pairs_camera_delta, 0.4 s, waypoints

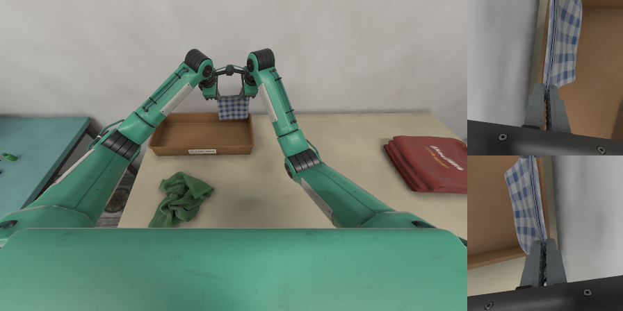R 40 -279 716, -24 14 96, -10 -99 12, 4. L -74 -272 716, 19 13 97, -3 99 -13, 4. Base. Head 0 55. Camera 1486, 0 -57 -82

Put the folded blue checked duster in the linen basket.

R: position x=+0 y=+31 z=+90 rotation rx=-1.5 ry=+0.3 rz=+0.0 grip=-1 | L: position x=-2 y=+32 z=+90 rotation rx=-1.4 ry=-0.3 rz=+0.0 | base forward=+0 left=+0 turn_left=+0.0
